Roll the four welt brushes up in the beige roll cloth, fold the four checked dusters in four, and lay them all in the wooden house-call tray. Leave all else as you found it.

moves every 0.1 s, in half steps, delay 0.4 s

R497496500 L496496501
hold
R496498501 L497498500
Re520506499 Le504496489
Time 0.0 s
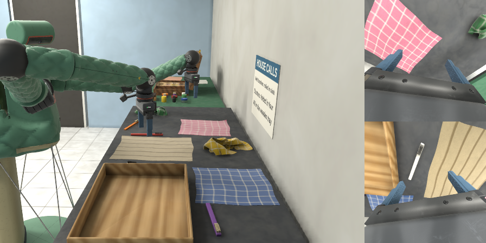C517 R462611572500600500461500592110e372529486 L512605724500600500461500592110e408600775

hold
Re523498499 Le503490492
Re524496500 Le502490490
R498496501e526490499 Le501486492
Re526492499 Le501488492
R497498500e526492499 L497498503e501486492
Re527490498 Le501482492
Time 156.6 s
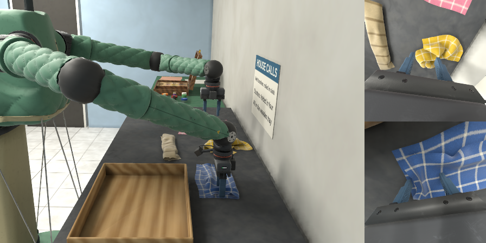C517 R535646514501600501500499600070e432537459 L535608630500600500600500500051e459556731

hold
R495502507503500500490
R495502507503500500490
R497504508503500500490
R497504508503500500490
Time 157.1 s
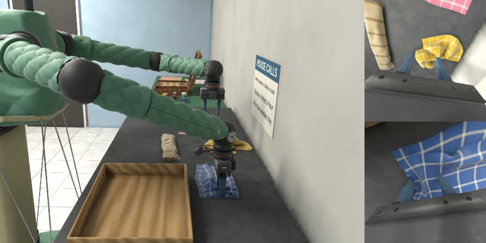C517 R535646514500600502500498600051e432537459 L535608629500600500600500500051e459556731

R495504507503500500490
R497504505503500500490
R495504507503500500490
R497504508503500500490
R497504508503500500490
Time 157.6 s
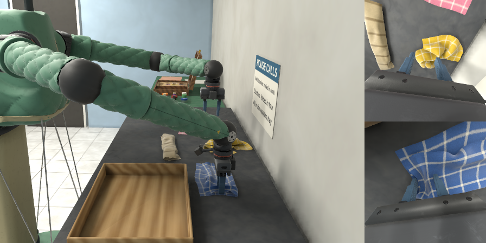C517 R535646515500600503500497600041e432537459 L535608630500600500600500500051e459556731

R497504508503500500490
R495504507504500499490
R495504507504498499490
R495504507504498502490
R497504508504500502492
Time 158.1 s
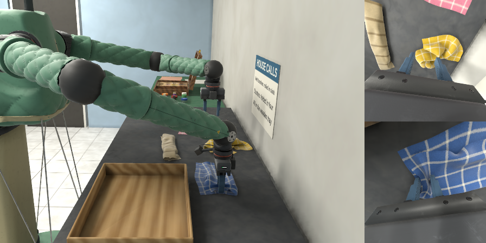C517 R536646516500600504500496600022e432538459 L535608629500600500600500500051e459556731

R497504508503502500492
R495504504502500499492e517508517
R495504504500500500493e513508515
R497504503e513514515
Re513514515
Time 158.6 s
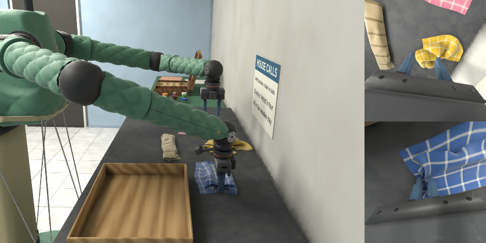C517 R536646517500600506500494600013e432538459 L535608629500600500600500500051e459556731

hold
hold
hold
hold
hold
R496496501
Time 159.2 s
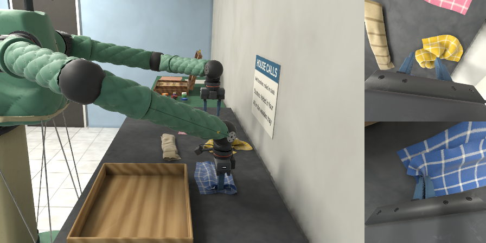C517 R535646518501600506500494600004e432538459 L535608629500600500600500500051e459556731

R496488501
R497478503497500500500
R498468504494500500500
R497462505494500500500
R497462503494500500500
R497466503494500500500e517490517
R497468503496500501500e517492517
R497474503496500501500e517494517
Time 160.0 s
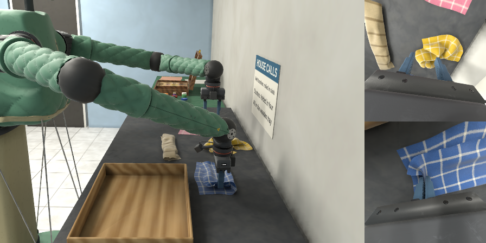C517 R535642518501600504499496600004e432535459 L535608629500600500600500500051e459556732

R498482501
hold
R498492501
hold
hold
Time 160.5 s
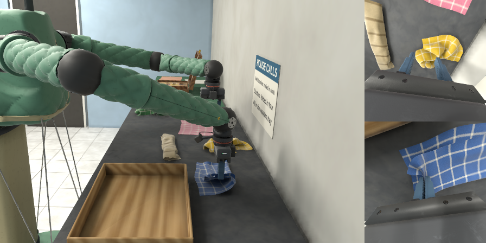C517 R535635518500600500499500600004e432531459 L535608630500600500600500500051e459556731

hold
R498506501
R497516500
R497524497
R499528496
R499528496
R496528495
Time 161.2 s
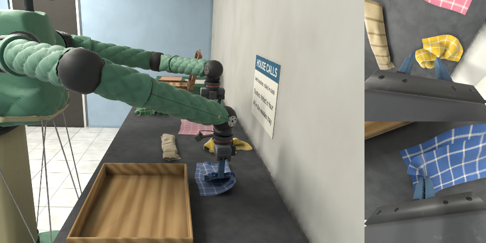C517 R535635518500600500500500600004e432532459 L535608630500600500600500500051e459556732

R498518494
R498514494500500500505
R498504494
R498500494499500498512
R498496494e516506515
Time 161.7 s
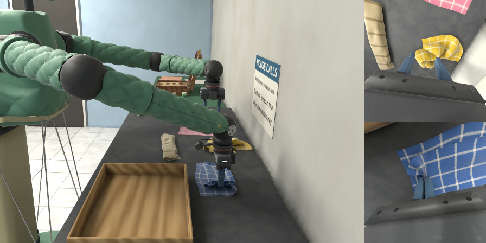C517 R535643516500600500500500600004e433536460 L535608629500600500600500500051e459556732

R498496494500500500508e516506515 Le508498482
R498496491
R498496489
R497498484
R499496480500500500503
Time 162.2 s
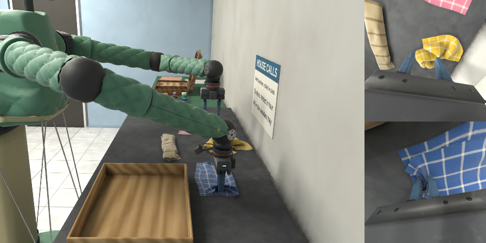C517 R535645514501600500500501600023e432536459 L535609629500600500600500500051e459556732

R499496474
R498496470
R498496467
R498496470499500498503
R499494477
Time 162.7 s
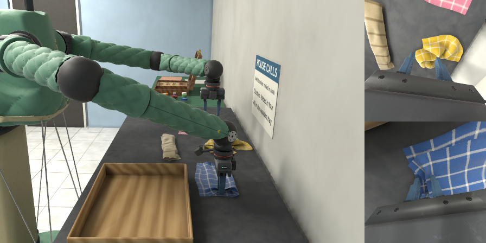C517 R535645510500600500499500600027e431536458 L535608629500600500600500500051e459555732

R497494484500500500507e513506512
R496490490
R498482494500500500507
R499472498
R497468500500500500506
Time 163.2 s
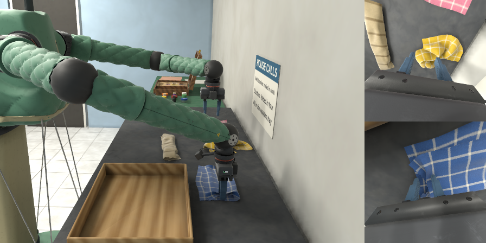C517 R535645502501600500500500600037e428536455 L535608629500600500600500500051e459555732

R497468500
R497474500
hold
R497492503
R497496503
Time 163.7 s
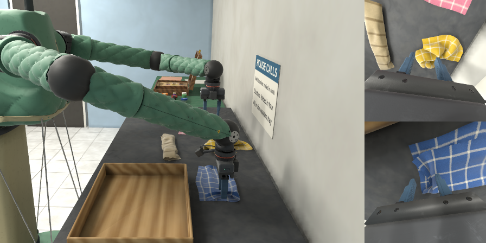C517 R535640501500600500500500600050e426534454 L535608629500600500600500500051e459555732

hold
R498494504499500498510
R498492515
R498488528500500500520
R498482544e533500529
R500478555500500500510e537494534
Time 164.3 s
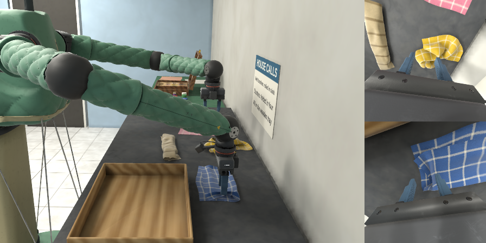C517 R535638501500600500500500600050e426533453 L535608629500600500600500500051e459555732

R500476564
R501474565500500500510
R498476568
R500476567500500500510
R500478561e536498538
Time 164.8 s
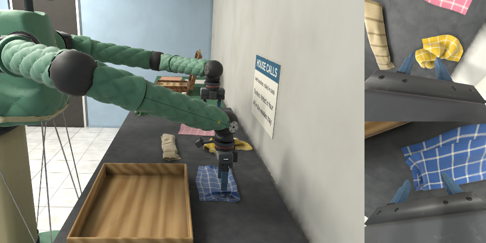C517 R536635510501600500500500600080e430531457 L535608630500600500600500500051e459555732

R499480554500500500510
R497484542
R498486531
R499490517
hold
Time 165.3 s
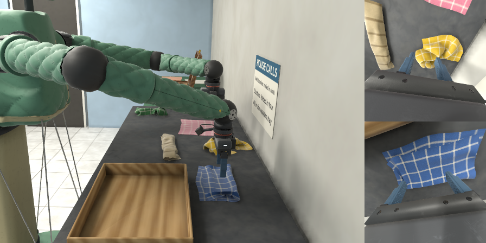C517 R536629527501600500500500600109e435528463 L535608629500600500600500500051e459556732

hold
hold
R502510499
R503522497
R506534495
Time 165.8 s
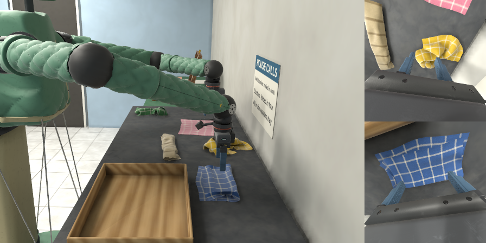C517 R536628532500600500500500600110e437528464 L535608629500600500600500500051e459556732

R507536496
R507540496e525528529
R507540496498500501500
R503536497
R502530499
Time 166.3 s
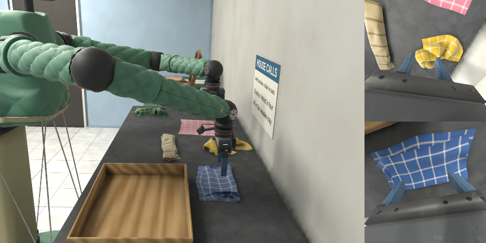C517 R538634531500600500500500600110e438532465 L535608630500600500600500500051e459556732

R500522500
R498518501
R498512501
R498508501
hold
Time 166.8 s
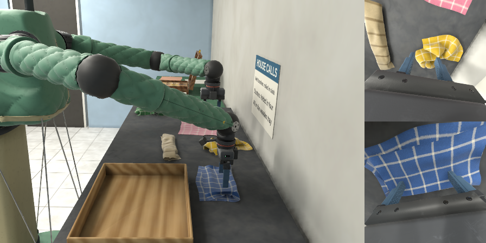C517 R540644530499600500500500600110e441536468 L535608630500600500600500500051e459555732

hold
hold
hold
R496502501500500500491
R494502502500500500490
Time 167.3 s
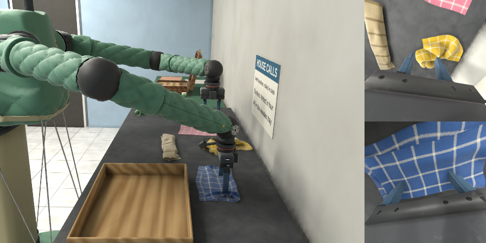C517 R540646530500600500500500600110e441538469 L535608630500600500600500500051e459555732

R493502501500500500490
hold
R493502501500500500490
R490502501500500500490
R490502501500500500490
R493502501498500501490
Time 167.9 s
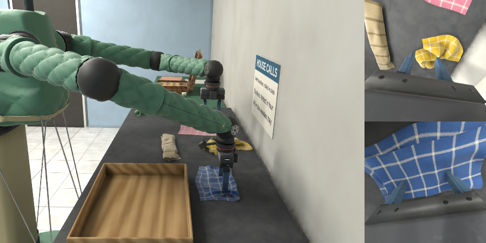C517 R539646530500600500499500600100e440538468 L535608630500600500600500500051e459555731

R493502501498500501490
R491502502500500500490
R492502499500500500490
R492502499500500500490
R493502501500500500493
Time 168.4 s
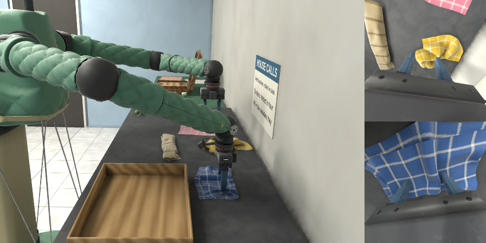C517 R538646530500600500499500600070e440537468 L535608629500600500600500500051e459555731

R491502502498500501490
R491502502498500501492
R491502502500500500490
Re514508517
R492502499500500500490
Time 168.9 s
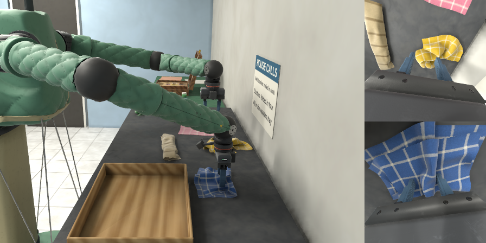C517 R537646530500600500499500600050e439537467 L535608629500600500600500500051e459555731

hold
R493502501498500501491
R491502502
R491502502500500500492
hold
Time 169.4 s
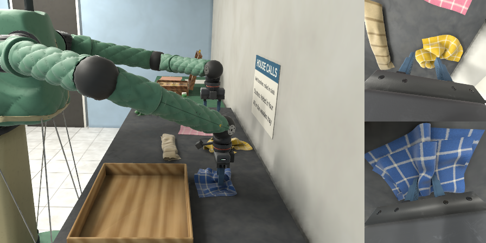C517 R536646530500600500499500600031e439536466 L535608630500600500600500500051e459555731

R493502501500500500492
R491502502498500501492
R491502502
hold
R493502501
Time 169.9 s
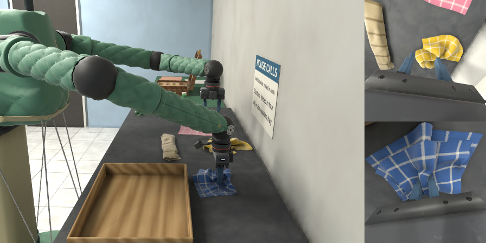C517 R536646530500600500499500600006e439536466 L535608629500600500600500500051e459555731

hold
hold
hold
hold
hold
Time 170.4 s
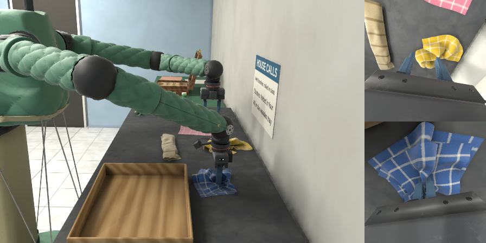C517 R535646530500600499499501600006e438536466 L535608630500600500600500500051e459555731

R494496502
R494488502
R497478503
R497468503
R497462503
R497462503
R498464501
R498470501e510492512
R498476501
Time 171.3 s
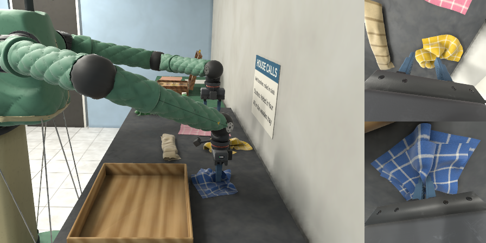C517 R534642530500600499499501600006e437534464 L535608629500600500600500500051e459555732

R497482503
R497488500
R498492501
hold
hold
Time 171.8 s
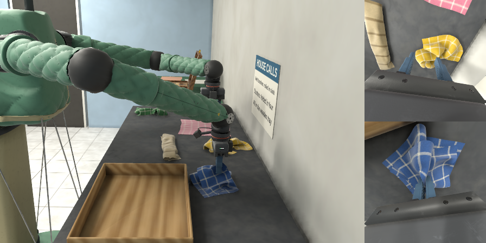C517 R534635530500600499499501600006e437530464 L535608630500600500600500500051e459555732

hold
R497486500
R496474501
R494462500
R494456500
R496450498
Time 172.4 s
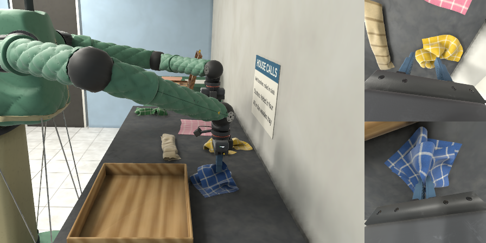C517 R534634530500600499499501600006e436530463 L535608629500600500600500500051e459555732

R494444500e507484508
R494442500e507484508
R496440498e507486508
R496442498e507488508
R494444500e507488508
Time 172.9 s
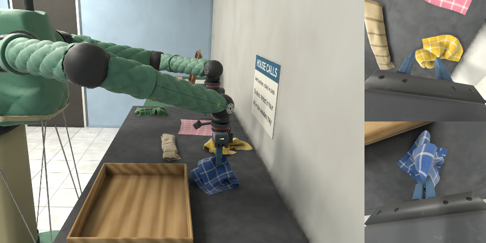C517 R534624529500600499499501600006e434525461 L535608629500600500600500500051e459555732

R494452500e508490509
R496456501e508494509
R496466501e508496509
R496476501e509498511
R497486500
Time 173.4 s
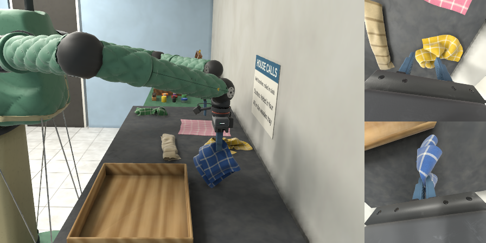C517 R533610529500600499499501600006e431520459 L535608629500600500600500500051e459555732

R498492501
hold
hold
hold
hold
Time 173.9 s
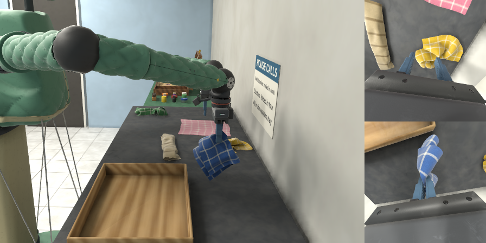C517 R533604528500600499499501600006e430517458 L535608630500600500600500500051e459555732

hold
hold
hold
R501500504503500500500
R505506509507500499500
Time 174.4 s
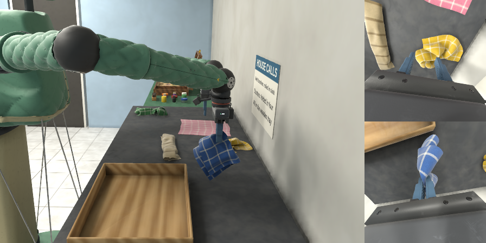C517 R533604528500600499499501600006e430517458 L535608629500600500600500500051e459555732

R509512511510500499500
R510514512513500499500
R512518514516500500500
R510520512518500500500
R509522511518500500500
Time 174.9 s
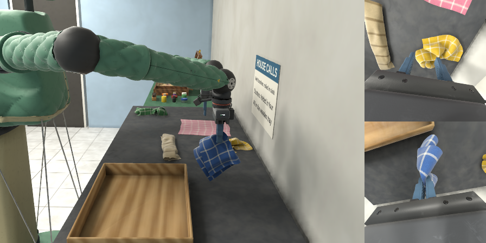C517 R534605529500600503499497600006e431519459 L535608630500600500600500500051e459555732

R507522508518502500500
R506524500520502499500
R505526496523500499500e505540503
R504526489526500499500
R503528482527500500500
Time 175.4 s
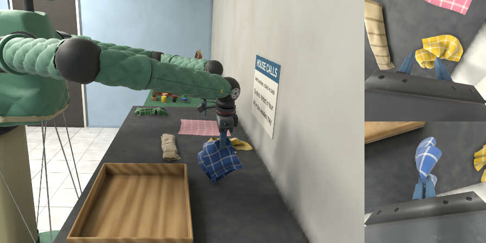C517 R537611532499598517499483598006e431527458 L535608629500600500600500500051e459555732

R499532474527500500495
R499530474526500499500
R499528474526500499500
R499524474524500500500
R498524473523500499500
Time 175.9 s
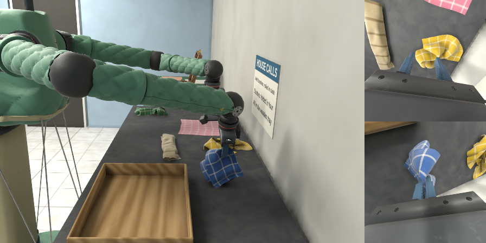C517 R539619528499592538500462592006e427536454 L535608629500600500600500500051e459555732

R498526473523500499500
R498526470523500499500e504544510
R498524470521500500500
R496520471520500501500
R496518474520500501500
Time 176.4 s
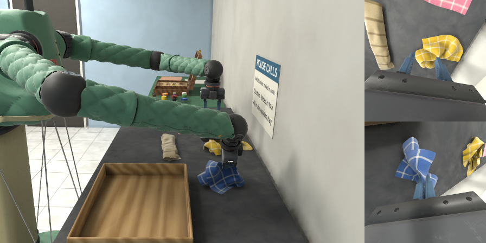C517 R539627521500582557499443582004e422547451 L535608630500600500600500500051e459555732

R499516474520502499500
R497516476518502500500
R499514474518500500500
R497514476520500499500
R497514476520500499500
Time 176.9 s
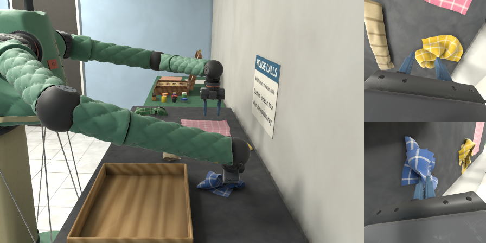C517 R539634513499570572500428570004e419556451 L535608629500600500600500500051e459555732

R497512479518500500500e518558532
R497510481517500501500e519558534
R496510483514500501500e519552534
R498504486510500499500e520542533
R498502491507500499500e522534531
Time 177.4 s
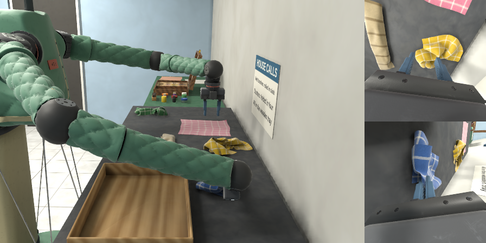C517 R539638506500556583500417556004e418565452 L535608629500600500600500500051e459555732

Re521522527
hold
hold
hold
R498496501500500500515
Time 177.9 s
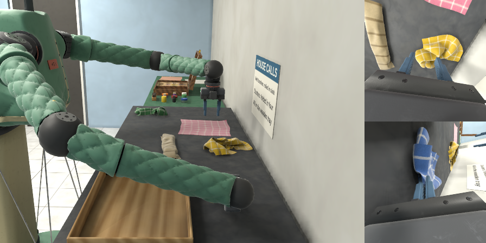C517 R539641502499547588500412547004e418573455 L535608629500600500600500500051e459555732

R498496501500500500505
R498494501500500500511e519522525
hold
R496496498500500500511
R496494498
R496492495
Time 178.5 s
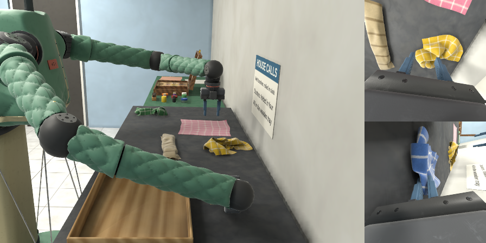C517 R539641502500547588500412547019e418573455 L535608629500600500600500500051e459555732

R498492489
R497490479
R498488467497500500500
R497486457494500500505
R498482454494500500500
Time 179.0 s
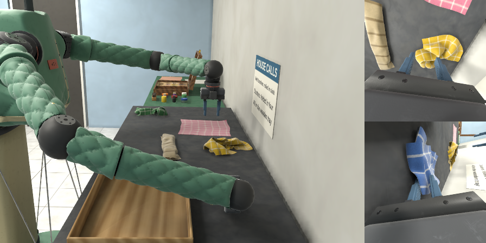C517 R539640501499547588500412547022e417574455 L535608629500600500600500500051e459555732

R497482457494500500503
R498480464493500501500
R497478476492500499505
R499476490489500499500
R497474500484500500511e519478507
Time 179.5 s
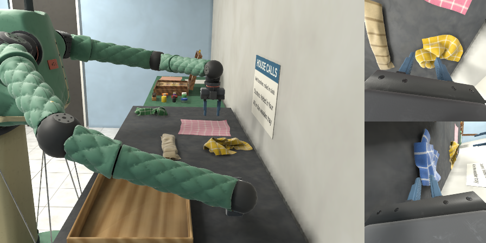C517 R539638490500550587500413550027e417572454 L535608629500600500600500500051e459555732

R498468507477500498500
R498464510472500498507
R496462514466500500500
R498462515463500500507
R499462517460500500500
